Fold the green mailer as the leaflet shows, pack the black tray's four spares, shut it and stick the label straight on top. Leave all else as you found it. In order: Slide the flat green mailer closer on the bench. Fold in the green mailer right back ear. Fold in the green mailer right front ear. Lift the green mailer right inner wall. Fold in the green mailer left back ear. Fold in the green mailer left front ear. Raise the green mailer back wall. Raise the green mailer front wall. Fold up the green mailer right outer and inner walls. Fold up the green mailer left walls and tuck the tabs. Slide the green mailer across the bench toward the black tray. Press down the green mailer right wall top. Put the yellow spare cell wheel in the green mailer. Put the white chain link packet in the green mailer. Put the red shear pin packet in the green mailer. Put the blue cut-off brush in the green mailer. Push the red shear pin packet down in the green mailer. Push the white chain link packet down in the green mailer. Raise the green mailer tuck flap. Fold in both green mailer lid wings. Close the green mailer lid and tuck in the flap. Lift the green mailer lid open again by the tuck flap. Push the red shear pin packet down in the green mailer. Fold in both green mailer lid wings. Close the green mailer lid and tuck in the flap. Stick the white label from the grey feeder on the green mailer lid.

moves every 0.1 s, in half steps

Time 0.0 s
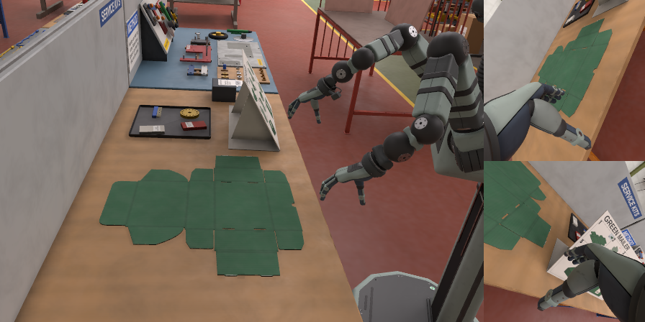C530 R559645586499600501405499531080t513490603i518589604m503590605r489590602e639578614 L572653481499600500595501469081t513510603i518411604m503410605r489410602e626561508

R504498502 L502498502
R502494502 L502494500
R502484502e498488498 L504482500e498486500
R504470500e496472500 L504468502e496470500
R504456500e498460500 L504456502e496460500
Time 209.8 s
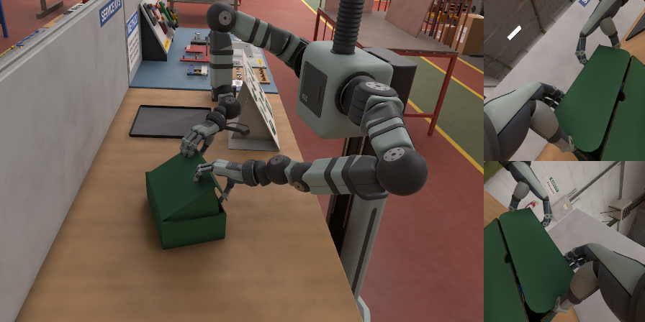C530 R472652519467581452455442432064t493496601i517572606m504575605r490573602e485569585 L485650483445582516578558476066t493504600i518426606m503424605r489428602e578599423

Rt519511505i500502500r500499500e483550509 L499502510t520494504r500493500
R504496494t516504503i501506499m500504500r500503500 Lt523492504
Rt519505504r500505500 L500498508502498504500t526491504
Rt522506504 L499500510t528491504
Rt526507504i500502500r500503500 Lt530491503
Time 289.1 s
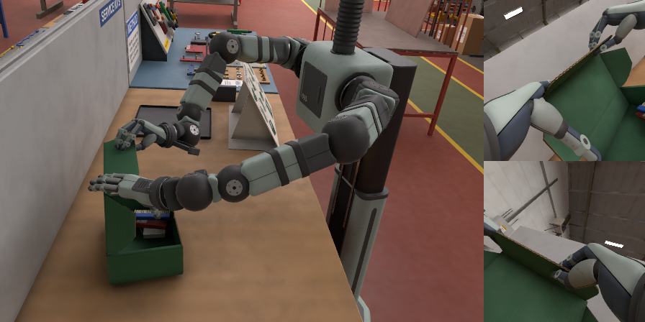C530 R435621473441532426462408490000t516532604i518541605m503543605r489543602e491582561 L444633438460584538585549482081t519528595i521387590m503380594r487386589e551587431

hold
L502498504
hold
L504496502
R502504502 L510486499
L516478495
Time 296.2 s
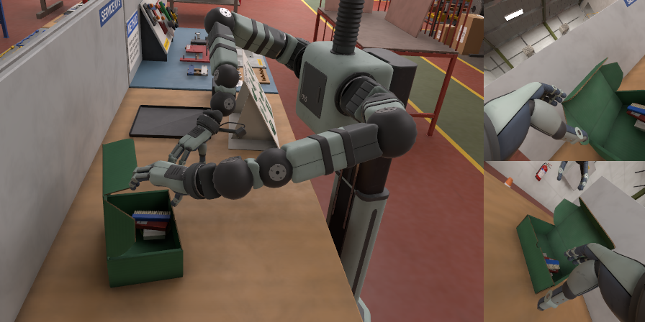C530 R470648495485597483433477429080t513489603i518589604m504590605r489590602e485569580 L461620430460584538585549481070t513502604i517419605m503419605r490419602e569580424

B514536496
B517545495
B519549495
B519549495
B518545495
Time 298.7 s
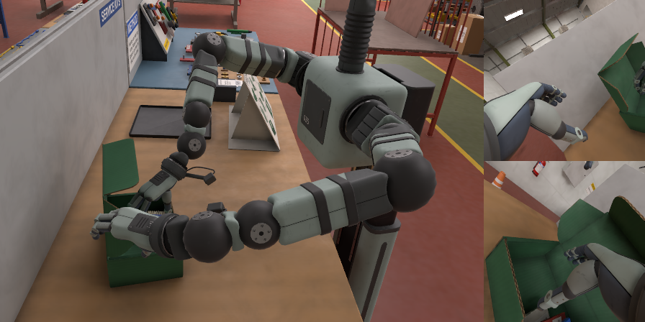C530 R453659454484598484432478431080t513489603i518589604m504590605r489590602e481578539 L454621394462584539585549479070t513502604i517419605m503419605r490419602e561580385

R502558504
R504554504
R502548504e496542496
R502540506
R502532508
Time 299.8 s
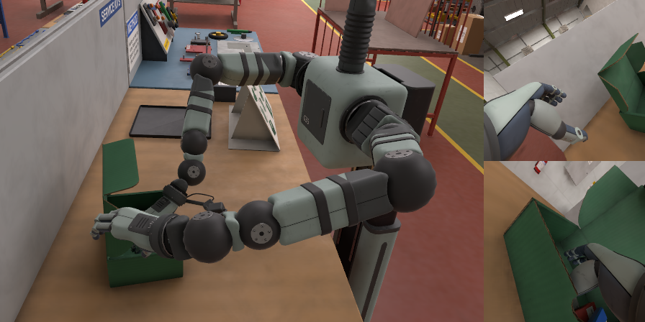C530 R453679456484597484432477431080t513489603i518589604m504590605r489590602e480592537 L454621394462584539585549479070t513502604i517419605m503419605r490419602e561580385

R501498512
R499500520
R499500522
R499500522
R497498520
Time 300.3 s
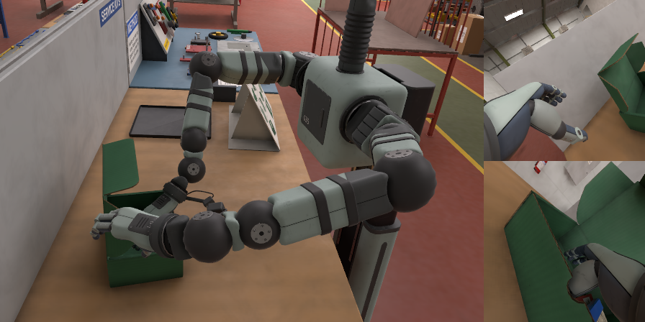C530 R452680460484597484432478431080t513489603i518589604m504590605r489590602e479591540 L454621394462584539585549479070t513502604i517419605m503419605r490419602e561580385

R495498518
R493500516
R491500515
R489498513
R489498509
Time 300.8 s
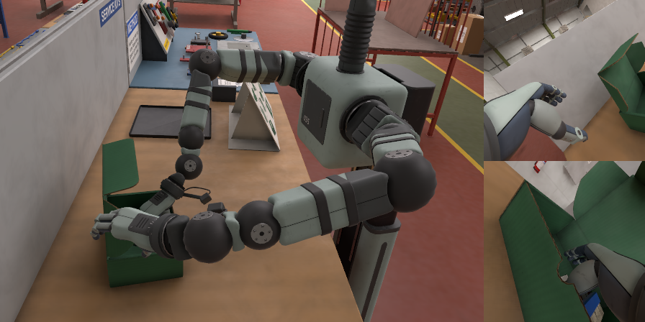C530 R450680464484597484432478431080t513489603i518589604m504590605r489590602e478590543 L454621394462584539585549479070t513502604i517419605m503419605r490419602e561580385

R488498505
R488498505
R488500503
R488500503t499501500
R488498503t498501500
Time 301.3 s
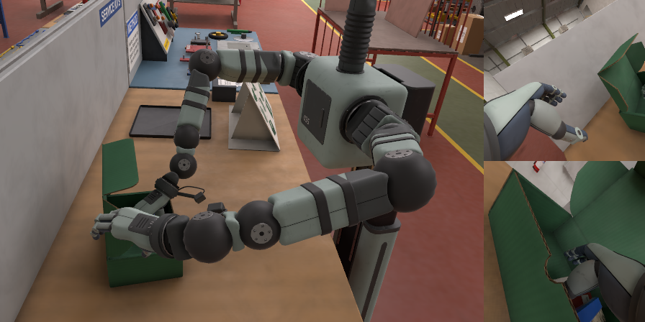C530 R446680464484597484432478431080t514489603i518589604m504590605r489590602e478591544 L454621394462584539585549479070t513502604i517419605m503419605r490419602e561580385

R488498503
R492498504
hold
Rt498501500
hold
R502498502t499505502i500498501m500498500r500498500
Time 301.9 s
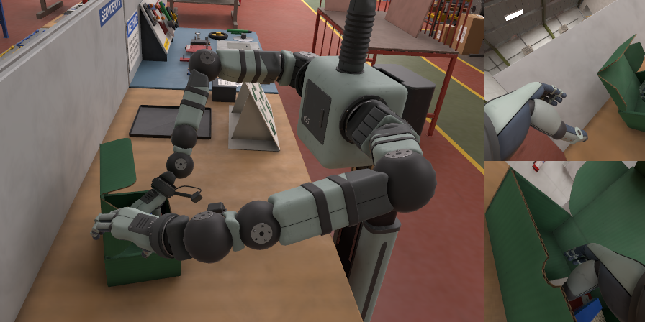C530 R444680464484597484432478431080t513490603i518589604m504590605r489590602e478591544 L454621394462584539585549479070t513502604i517419605m503419605r490419602e561580385

R508492498i500495501m500495500r500495500
R514482497
R514462497i500495500m500495500r500496500
R508442500i500498500m499500500r500496500
R504434504500496500500t500511502i500495501m500498500e501464518
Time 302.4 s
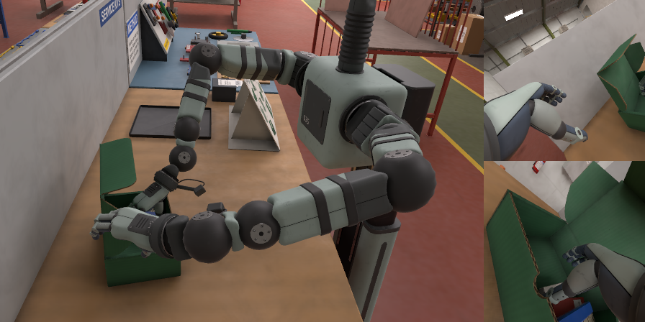C530 R446672463484597484432477431076t512494605i518582605m503584605r489584602e478585544 L454621394462584539585549479070t513502604i517419605m503419605r490419602e561580385

R503440510502492500500t500501500i500499500r500500499
R499462520506482498500t500502500m500499500r500499500
R496486530510472499500t501510501i500493500m500496500
R494500534510466501500t500498499i500501500m500499500
R494504536510466501500t500499500i499500500m500499500
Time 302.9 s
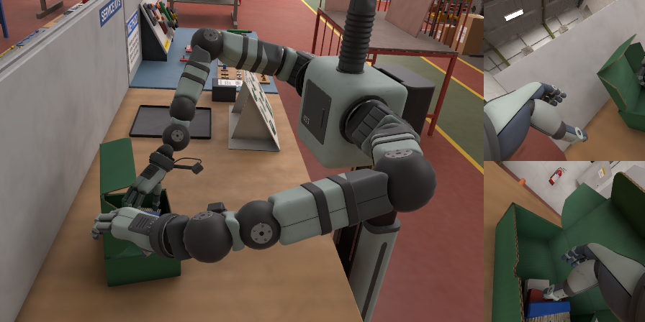C530 R446664469487598488447483417063t513503606i518577606m503581605r489582602e479578552 L454621394462584539585549479070t513502604i517419605m503419605r490419602e561580385

R494504536512468501500t500494499i500504500
R494504534512466501500t500498499
R494504534510466501500
R494506534510470499500
R496516526508478498500
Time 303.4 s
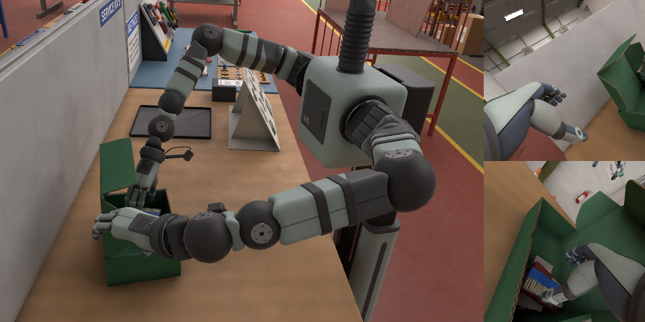C530 R444666478490599495475493403070t513498605i518581606m503581605r489581602e479576556 L454621394462584539585549479070t513502604i517419605m503419605r490419602e561580385

R499524518504484500500
R501528510502492500500
R500528504
R502528502
R502526502
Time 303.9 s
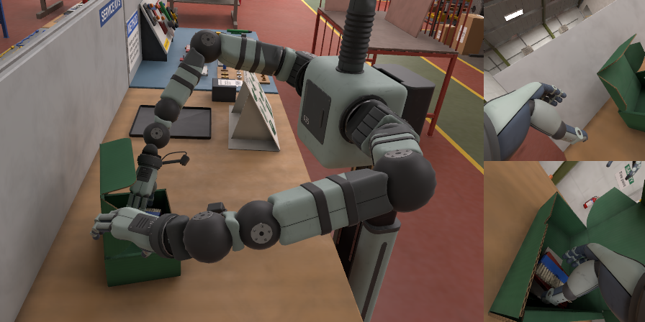C530 R443673480490599497482495402070t513498604i518581606m503581605r489581602e478581555 L454621394462584539585549479070t513502604i517419605m503419605r490419602e561580385

R502514502
hold
hold
R502500502t500502500m500498500r500499500
R502502502t500505500i500497500m500495500r500495500
R502502502t500508500i500493500m500492500r500492500
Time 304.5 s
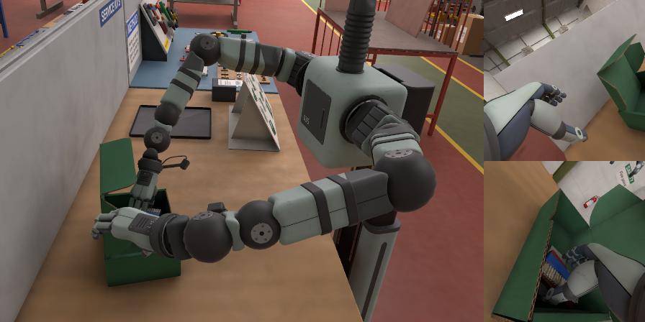C530 R443676480490599497482495402068t513499605i518581606m503580605r489581602e478583554 L454621394462584539585549479070t513502604i517419605m503419605r490419602e561580385

Rt500510500i500490500m500490500r500490500
Rt500510500i500491499m500489500r500489500
Rt500504500i500491500m500495500r500495500
Rt500502500i500502500m500500499
Rt500508500i500501500m500500499
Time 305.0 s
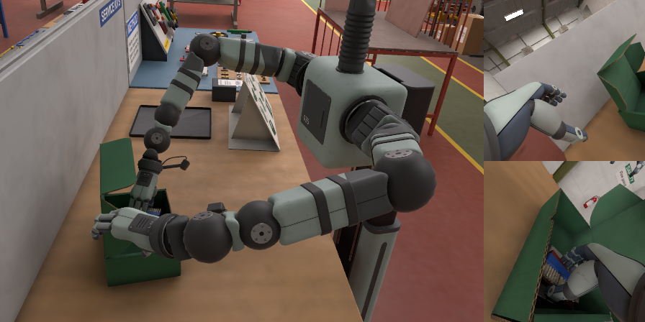C530 R443676480490599497482495402052t512506605i518571606m503571605r489568602e478583554 L454621394462584539585549479070t513502604i517419605m503419605r490419602e561580385

Rt501510500m500499500
R502498496i500497500m500497500r500499500
R505498490i500496500m500495500r500497500
R507498486t500507499i500495500
R507498486t499508499
